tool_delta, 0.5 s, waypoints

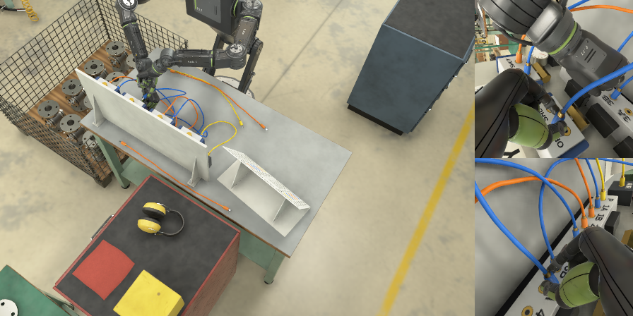R -405 1665 1175, -51 73 -45, 82 26 -51, 3, tips 15 33 124, 16 58 126, 7 45 63, -10 43 56, -22 42 51. L -371 1505 1148, -21 74 -64, 79 -26 -56, 2, tips 16 -35 124, 16 -60 125, 7 -45 63, -10 -43 56, -22 -42 51. Base. Camera 2550, 3 88 48, 100 -3 0

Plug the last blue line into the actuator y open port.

R512502525501515501497t501510497i502491497m500500500r500500500l501499500 L511503522502510502498t500492498i501507498m500500501r500500500l500500500 B500500500
